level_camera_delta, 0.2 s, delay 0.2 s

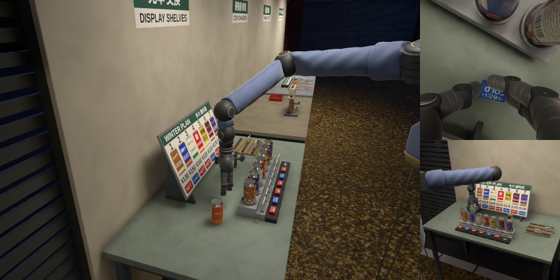R 60 707 1155, -1 100 0, 8 0 -100, 22, tips 0 -24 175, 15 5 171, -15 36 179. Base. Camera 797, -1 38 92, 100 1 0

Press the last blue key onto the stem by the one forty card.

R561414557499503500485t500519491i500500500m500466489
